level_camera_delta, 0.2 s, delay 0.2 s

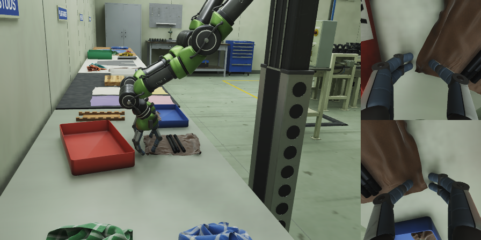R -140 479 1359, 2 100 0, -100 2 5, 31, tips 0 -25 146, 12 23 147, -12 23 147. L -113 479 1177, 2 100 1, 89 -2 45, 31, tips 0 25 146, 12 -23 146, -12 -24 147. Base. Camera 1316, 1 29 96, 100 -4 0

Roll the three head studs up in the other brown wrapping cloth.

R500506500500500500501t500500500i500500500m500500500 L500503500500500500499t500500500i500500501m500500500 B500500500
